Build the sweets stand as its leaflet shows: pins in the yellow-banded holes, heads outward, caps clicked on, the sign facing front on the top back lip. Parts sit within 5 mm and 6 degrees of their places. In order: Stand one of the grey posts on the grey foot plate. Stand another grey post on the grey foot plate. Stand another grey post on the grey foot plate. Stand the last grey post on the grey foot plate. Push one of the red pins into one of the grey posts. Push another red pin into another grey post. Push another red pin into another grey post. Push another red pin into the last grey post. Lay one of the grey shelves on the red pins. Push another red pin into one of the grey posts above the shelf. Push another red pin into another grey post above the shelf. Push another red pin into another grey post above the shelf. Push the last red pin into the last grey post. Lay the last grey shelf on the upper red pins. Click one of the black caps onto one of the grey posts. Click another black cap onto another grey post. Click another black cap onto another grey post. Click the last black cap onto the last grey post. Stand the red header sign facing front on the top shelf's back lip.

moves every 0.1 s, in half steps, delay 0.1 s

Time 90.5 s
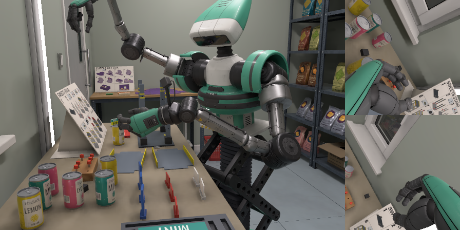C511 R415477546500600500421499439020t515529625i524564625m506564625r490540566l479539559e454493611 L461550494441502580572458555022t515472625i523435625m506435626r490460566l478461560e584578480

hold
hold
hold
hold
hold
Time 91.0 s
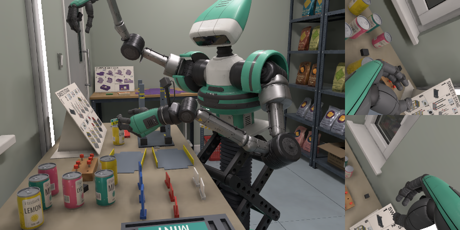C511 R415477545500600500421500439020t515529625i524564625m506564625r490540566l479539559e454493611 L461550494441502580572458555022t515472625i523435625m506435626r490460566l478461560e584578480

hold
hold
hold
hold
hold
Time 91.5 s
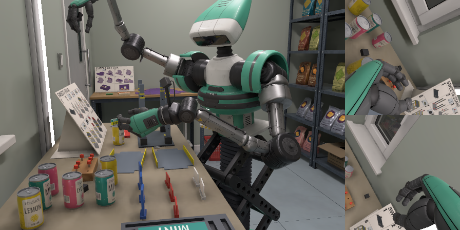C511 R415477545500600500421500439020t515529625i524564625m506564625r490540566l479539559e454493611 L461550494441502580572458555022t515472625i523435625m506435626r490460566l478461560e584578480

L490506503487508499500
L477514506473516500500
L469518508462522498500
L465520510457524499500
L464522511454524498500
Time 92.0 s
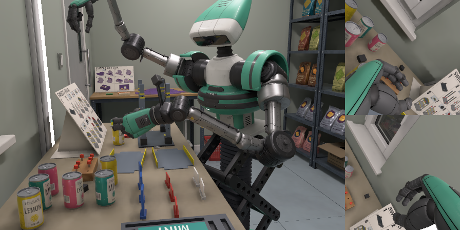C511 R415477545500600500421500439020t515529625i524564625m506564625r490540566l479539559e454493611 L457554495451520585579469553022t515472625i523435625m506435626r490460566l478461560e578575478

L463522514454524498500
L463522514456526497500
L463522514456526497500
L463522514454524498500
L464522516456524500500
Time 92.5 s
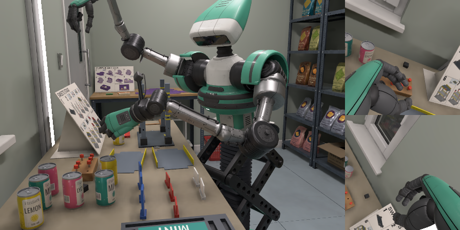C511 R415477545500600500421500439020t515529625i524564625m506564625r490540566l479539559e454493611 L448561499471554579590487542022t515472625i523435625m506435626r490460566l478461560e564566475

L464522516456524500500
L464522516454524498500
L466522517454524498500
L466524517456524500500
L466524517457526499500
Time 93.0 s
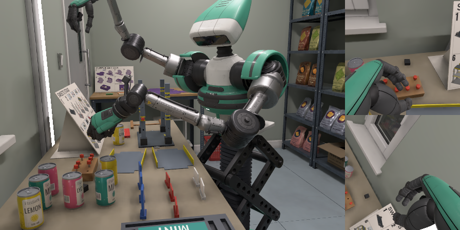C511 R415477545500600500421500439020t515529625i524564625m506564625r490540566l479539559e454493611 L439568502488582556597499523022t515472625i523435625m506435626r490460566l478461560e551558476

L465524520456526497500
L465524520454524498500
L467526519456524500500
L468524518458524500500
L471522518460522499500
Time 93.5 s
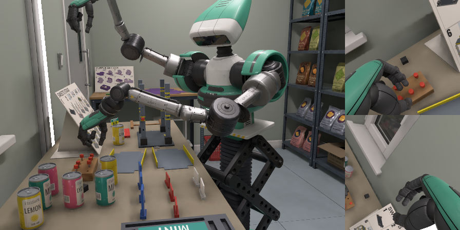C511 R415477545500600500421500439020t515529625i524564625m506564625r490540566l479539559e454493611 L430576505499598521600502499022t515472625i523435625m506435626r490460566l478461560e538550482

L478518513468516500500
L484512509478512501500
L493506505
L498502501497502500500
hold
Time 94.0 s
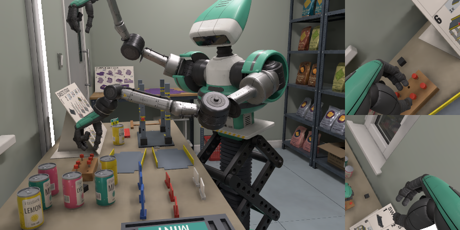C511 R415477545500600500421500439020t515529625i524564625m506564625r490540566l479539559e454493611 L426580507500600500599500487022t515472625i523435625m506435626r490460566l478461560e532545488

hold
L500516497t500499500i500501500m500501500
L499534496
L499540496
L499530498t500497500i500501500m500503500
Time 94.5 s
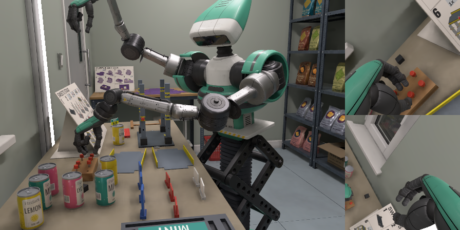C511 R415477545500600500421500439020t515529625i524564625m506564625r490540566l479539559e454493611 L426584506501600500599499487020t515471625i523435625m506436626r490460566l478461560e532547488

L500524500t500495500i500504501m500506500
L500520500t500495500
Lt500495500i500505500m500506500
L502502499t500495500i500507500m500506500
Lt500495500i500507500m500506500
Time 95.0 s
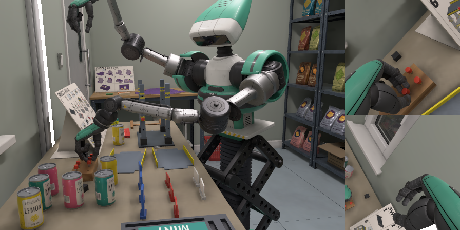C511 R415477545500600500421500439020t515529625i524564625m506564625r490540566l479539559e454493611 L426589506500600500599500487008t515465625i524440626m506443626r490460566l478461560e532549489

Lt500497499i500502499m500501499
Lt500492497i499503498m500502498r500500499l501500499
Lt501488495i499504497m500503497r500500497l501500497
L500500500t501487495i499506497m500505497
Lt501489497r500500497l501500497
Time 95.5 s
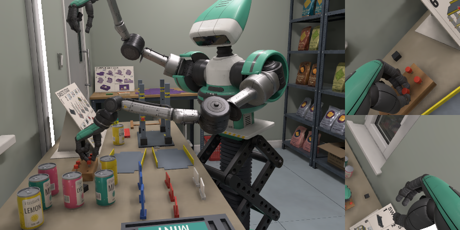C511 R415477545500600500421500439020t515529625i524564625m506564625r490540566l479539559e454493611 L426589506500600500599500487005t515463624i524441626m506445625r490460564l479461558e533549489

R496510491500498500500t500499500i499501500m500502500 L501488502t501490497i498507498r500500497
R487528475500494500500 L501470502l501500498
R477550460500488500500i500501500 L500452500r500500497l500500498
R468564449500486500500 L499438498e496470491
R467568443500484500500 L511438492508494501500m499504499r500499497l500500498e508478477
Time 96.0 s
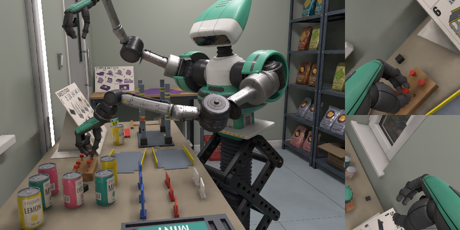C511 R412484540500600500424500435022t515528625i524565625m506566625r490540566l479539559e453496610 L426583506500600500599500487004t515463624i524441626m507445625r490460560l479461554e532547488

R468568442500484500500 L534446478524486503500
R471570442500484500500 L553462467537480500500
R474570443498484501500 L561476461543476501500i499508497r499499499l500499499
R479574446498486501500 L563486460546474502500
R487580450500486500500 L562492463546474502500
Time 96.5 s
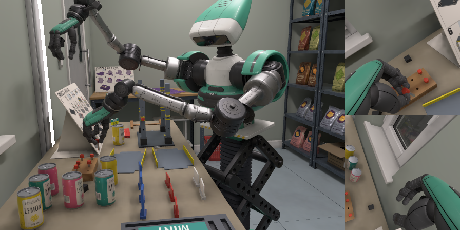C511 R403503524500600500435500424022t515528625i524565625m506566625r490540566l479539559e451504603 L436572500496596526600503503004t515463624i524442626m506446625r490459557l479460552e541549479

R499582454500486500500 L562492463546474502500t502489497r500499499l500499499
R510584459498488501500e492544503 L562492463546476502500
R522584465498488501500e491544511 L564492462546476502500
R529586472500490500500 L563492465546476502500
R535586473499490498500 L563494465544474500500
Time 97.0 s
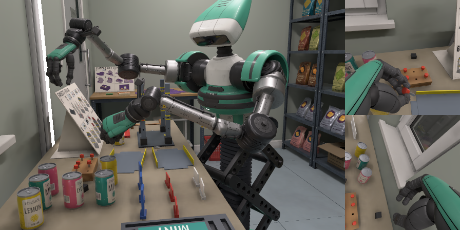C511 R405525513500600500444500417022t515528625i524565625m506566625r490540566l479539559e449515601 L452569492484578560596499527003t515462624i525442625m506446625r490458556l478459551e561560472

R536584474499490498500 L562494466544476500500
R536584474500490500500 L563494467546476502500
R536584474500492500500 L563494467546476502500e587518502
R537584473500492500500 L564494466546476502500
R536584474499490498500 L564494469544476503500
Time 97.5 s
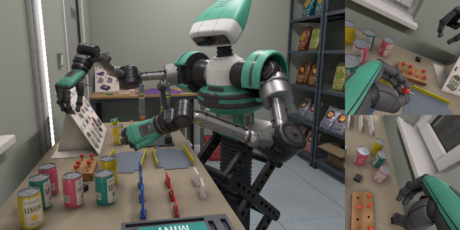C511 R414548506500600500451500413022t515528625i524565625m506566625r490540566l479539559e448527603 L468566484466548581588485546003t515462624i525442625m506446625r490458556l478459551e583567471

R537586473499490498500e504536502 L562496470544476503500
R536586474500490500500 L562496470546476502500
R534580476500492500500 L561494471543476501500
R533574477500492500500 L557494474541478503500t503490496i497509497m500502499r500499500l500499500
R526562481498492501500 L549496480536482502500
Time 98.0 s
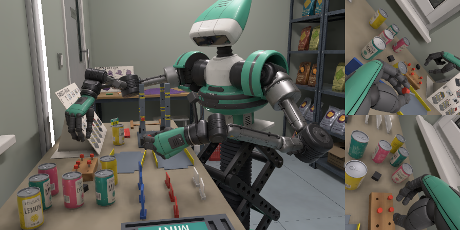C511 R423570499500600501459501409022t515528625i524565625m506566625r490540566l479539559e450537603 L483563476446514583576467555003t515462624i525442625m506446625r490458556l478459551e605570475

R520548486 L538498485526486501500
R511528492500498500500 L523498491516492501500t502492497i498508497m501501499
R505510497 Lt502493498m501500500
hold
L500498500500500500500
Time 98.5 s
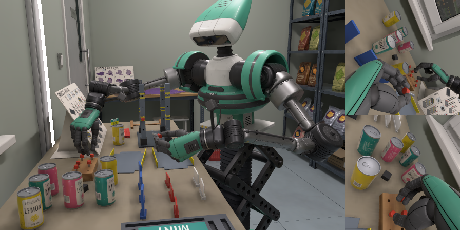C511 R427579497500600500461500408022t515528625i524565625m506566625r490540566l479539560e451542601 L490562472439500579572458556004t516463624i524441626m506446625r490457556l478458551e615570480

L500498500i499507498
hold
Lt501492498i499508498
R498504501t500501500i500499500m500499500
R495520506 Lt501491498i498509497
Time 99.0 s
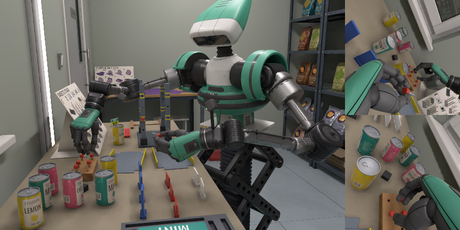C511 R427579497500600500461500408022t515528625i524565625m506566625r490540566l479539560e451542601 L490562472439500579572458556004t516463624i524441626m506446625r490457556l478458551e615570480

R490536510 Lt501491497
R491540509
R495534503t500504500i500497500m500497500 Lt502491497
R500528500t500506500i500495500m500495500 L500500500m500501499
R502522499t500506500i500495500
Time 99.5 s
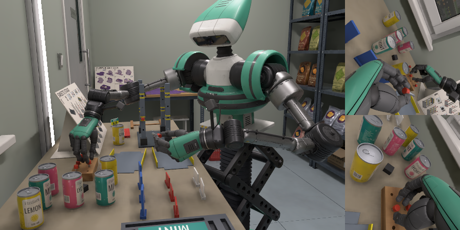C511 R425587498500600501461501408017t515531625i524563625m506563625r490540566l479539560e452545603 L490562472439500579572458556004t516463624i524441626m506446625r490457556l478458551e615570480

Rt500506500i500495500m500495500
Rt500506500i500495500m500495500
Rt500501500i500498500m500495500
R500500500t500504498i499498499m500499499
Rt501509497i499496499m500499499r500500499l500500499
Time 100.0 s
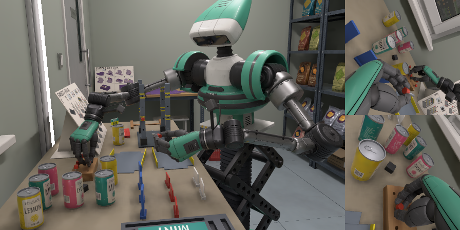C511 R425589498500600500461500408007t515535625i524558626m506557626r490540566l479539560e452546603 L490562472439500579572458556004t516463624i524441626m506446625r490457556l478458551e615570480

Rt501514496i499495498m500497498r500500497l500500497
R501496502t502514496i499493498m500495498
R501480502t502512496m500495497r500500497l501500497e495486503
R498458501i498493497r500500497
R498436501l501501498
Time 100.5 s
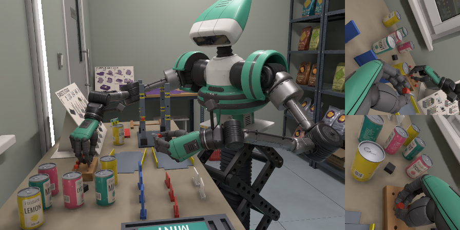C511 R425587498500600500461500408005t515538625i525558626m506558625r490540562l479539556e452545603 L490562472439500579572458556004t516463624i524441626m506446625r490457556l478458551e615571480

R500422503m500495498r500500497l500501498
R498406511500502500500
R496396522500506500500r500501497l500500498
R495388531500510500500
R494388533500510500500r500501498l500501498e490450514
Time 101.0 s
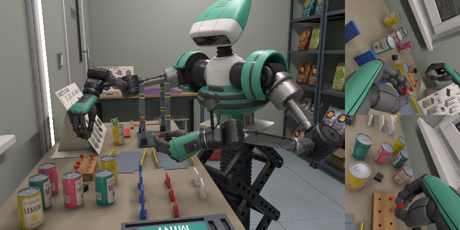C511 R425564501500600500459500409005t515538624i524558625m506557625r490541558l479540553e450537604 L490562472439500579572458556004t516463624i524441626m506446625r490457556l478458551e615571480

R494390533500510500500e491448509
R492390533502510499500e495448506
R493390532502510499500r500501499l500501499
R493388532500510500500
R494390533500510500500
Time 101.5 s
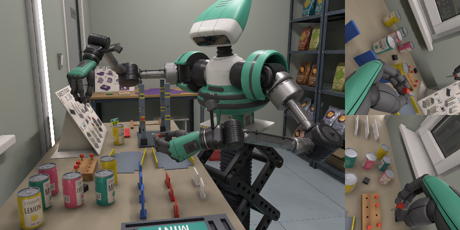C511 R423535510500600500450500413005t515538624i524558625m506557625r490542556l478542551e448524606 L490562472439500579572458556004t516463624i524441626m506446625r490457556l478458551e615571480

R493390535500510500500 Lm500500501
R494390533500510500500
R494392536500512500500
R493394545503514500500e512436499
R489398554503516500500 Lt502493497i498507497
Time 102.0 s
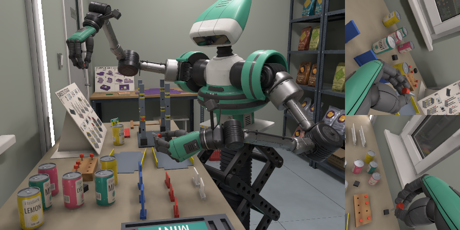C511 R421506519500600499442500419005t515538624i524558625m506557625r490542556l478542551e449511605 L490562472439500579572458556004t516463624i524441626m506446626r490457556l478458551e615570480

R486406564500520500500
R485412572498524501500 Lt502493498
R484424578500526500500
R486432576500524500500
R488448563501520502500
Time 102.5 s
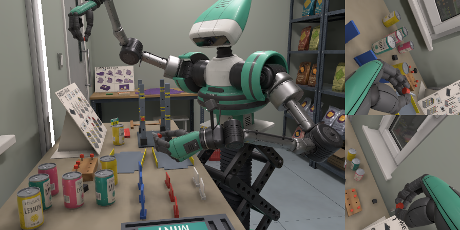C511 R418483537501600499427500432004t515538624i524558625m506557625r490542556l478542551e452498608 L490562472439500579572458556004t516463624i524441625m506446625r490457556l478458551e615571480

R493464545501514502500
R496482522
hold
hold
R500500500
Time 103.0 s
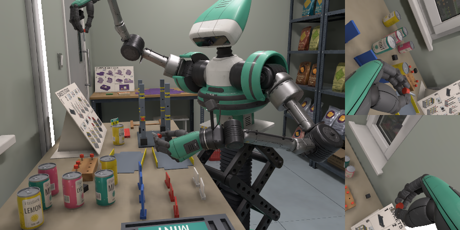C511 R416477545500600499421500438004t515538624i524558625m506557625r490542556l478542551e454493611 L490562472439500579572458556004t516463624i524441625m506446625r490457556l478458551e615571480

B499500499
B495503494
B487507485
B477513473
B468518462
B460522453
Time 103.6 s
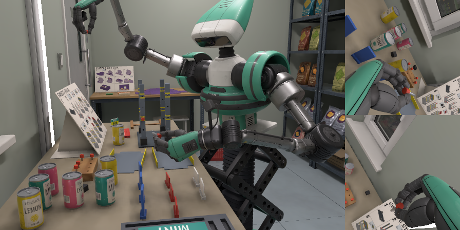C511 R419478552500600500419500441004t515538624i524558625m506557625r490542556l478542551e460493617 L490563476442500582574457552004t516463624i524441625m506446625r490457556l478458551e616571479

B454526446
B450529440
B448531436
B447531435
B447531436
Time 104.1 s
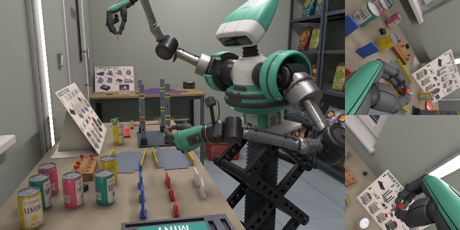C511 R445477585500600500409500459004t515538624i524558625m506557625r490542556l478542551e497493639 L499562496460500591583458537004t516463624i524441625m506446625r490457556l478458551e622571473

B450529439
B454527444
B460523451
B467519460
B475513471
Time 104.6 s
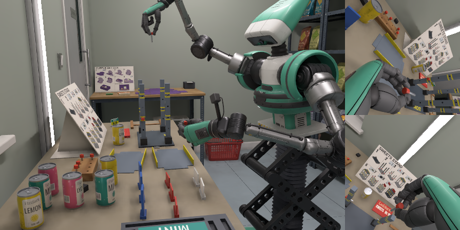C511 R479477612499600500402499479004t515538624i524558625m506557625r490542556l478542551e540493655 L512562514480500598589458518004t516463624i524441625m506446625r490457556l478458551e627571465

B485508482
B494503492
hold
hold
hold
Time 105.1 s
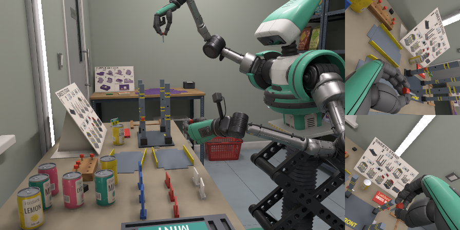C511 R488477618499600500401499485004t515538624i524558625m506557625r490542556l478542551e553493657 L516562519486500599590458513004t516463624i524441625m506446625r490457556l478458551e628571463

hold
hold
hold
hold
hold
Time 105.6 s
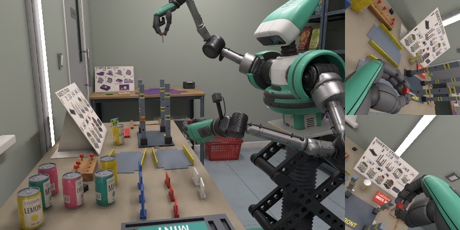C511 R488477618500600500401499485004t515538624i524558625m506557625r490542556l478542551e553493657 L516562519486500599590458513004t516463624i524441625m506446625r490457556l478458551e628571463

hold
R500502500499500498500 L499500506t500493498m500500499
R491522501490494490500 L486504532
R480548502479488481500 L470510561
R469572508470484472500 L458516586
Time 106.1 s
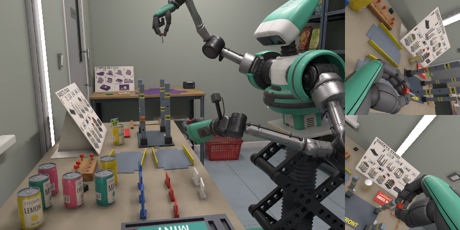C511 R488479618502600497401502483004t515538624i524558625m506557625r490542556l478542551e552494657 L515563521486500599590458513004t515463624i524441625m506446625r490457556l478458551e626571464

R468582510464484467500 L452520598t502492498i498508498m500501500
R476588507460486467500 L453518602t502491497i498509497
R485590506459488470500 L453516600t502490497m500502500
R490592510457492471500 L454516597
R493592515456498473500 L457516592m500502499
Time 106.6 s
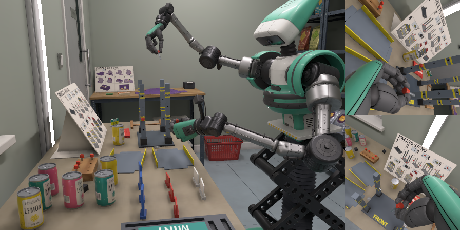C511 R482500618530590468408520467004t515538624i524558625m506557625r490542556l478542551e549509660 L503567546486500599590458512004t515463624i524441626m506446625r490457556l478458551e611577473

R497592520455502471500e517578542 L466514573
R500590524456506473500 L477510551499500498500
R504590529457512474500 L489504525
R506590535457516474500
R504592544457520474500
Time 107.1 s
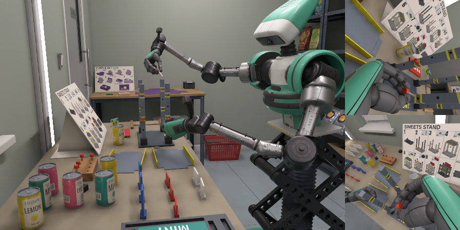C511 R482523623547561436412526460004t515538624i524558625m506557625r490542556l478542551e553529670 L495570562487500599590458512004t515463624i524441626m506446625r490457556l478458551e600581483

R504594551460524475500
R505596558464526477500
R505612563468528476500
R501632570473532475500i500498500r499501500
R490506507500498500500t471510500 B500500500
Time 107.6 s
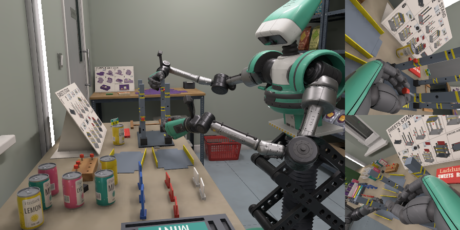C511 R484539632539524411410530469000t547539620i523552623m506554623r490542556l478542551e567546681 L497570561486500599590458512004t515463624i524441626m506446625r490457556l478458551e600580483

hold
Rt465519500
hold
hold
hold
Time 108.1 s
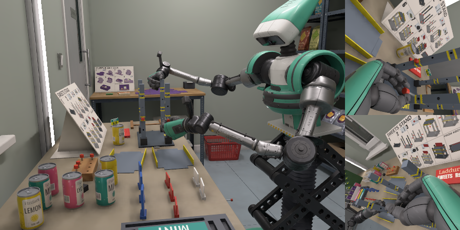C511 R483537634539523411410529468001t538537623i523552624m506555624r490543556l478542551e566546681 L496571562487500599590458512004t515463624i524441626m506446625r490457556l478458551e600581484

hold
R494524499 Li498510497m500501500
hold
hold
hold
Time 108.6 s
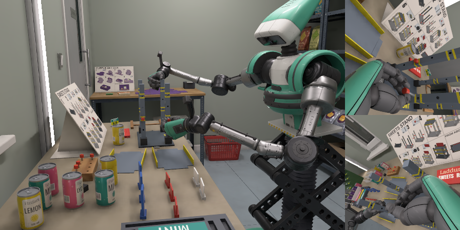C511 R483537634539522411410528468001t537537623i523552624m506556624r490543556l478542551e566546680 L496570562486500599590458513004t515463624i524442626m506446625r490457556l478458551e600581483

hold
hold
R496510498
R495498496
R493490497t481512497
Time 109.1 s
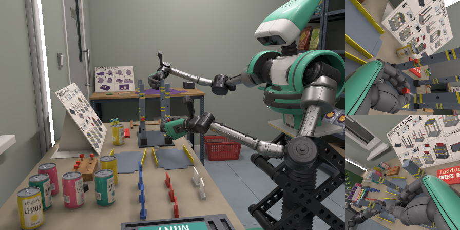C511 R483537634539522411410529468001t536538623i523552624m506556624r490543556l478542551e566546680 L496570562486500599590458513004t515463624i524442626m506446625r490457556l478458551e600581483

R494484499t490510497
R494476502t492505498i500502500m500500499r500500502l500499501
R495470506t491495501i500508501m500505501r500499504l501498505
R498466521t491486502i501510501m500509502r501498508l501497506
R499468540i500508501m500508502l501498506
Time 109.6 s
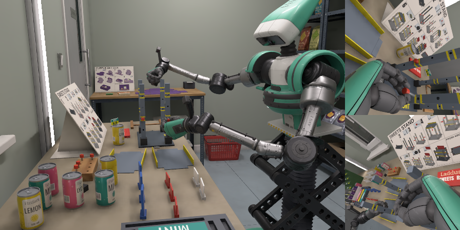C511 R481531634539523411410530468000t521542623i523556624m506556624r490542558l478541552e564543679 L495570562486500599590458513004t515463624i524442626m506446625r490457556l478458551e600581483

R503474562r500499505
R506482577i500502500e496464505
R508488583l500500502
R508488580t500499500
R506492564502500499500
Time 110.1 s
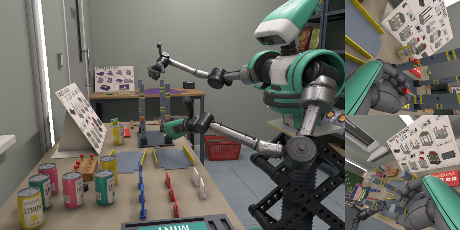C511 R482525651539523411410530468019t515530624i524564625m506564626r490540566l479539559e562535679 L495570562486500599590458513004t515463624i524442626m506446625r490457556l478458551e600580483

R504494544
R503498522
hold
hold
Lt503490497
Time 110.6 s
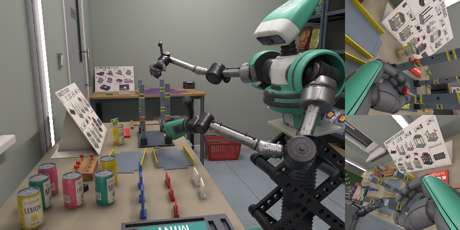C511 R484523661539524411410530468020t515529624i524564625m506564626r490540566l478539560e560529678 L496570562486500599590458513004t515463624i524442626m506446625r490457556l478458551e600580483

hold
hold
R498500501 Lt502493498i498507497m500500499
hold
hold
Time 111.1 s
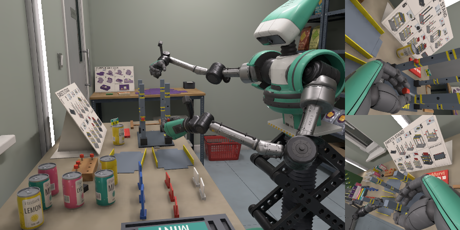C511 R484524661539524411410530468020t515529624i524564625m506564626r490540566l478539560e560529678 L496570562486500599590458513004t516463624i524442626m506446625r490457556l478458551e600580483

R499498498
hold
hold
hold
hold
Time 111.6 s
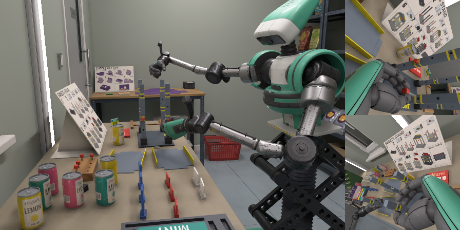C511 R483523661539524411410530468020t515529624i524564625m506564626r490540566l478539560e559529678 L496570562486500599590458513004t516463624i524441626m506446624r490457556l478458551e600580483

hold
hold
hold
hold
hold
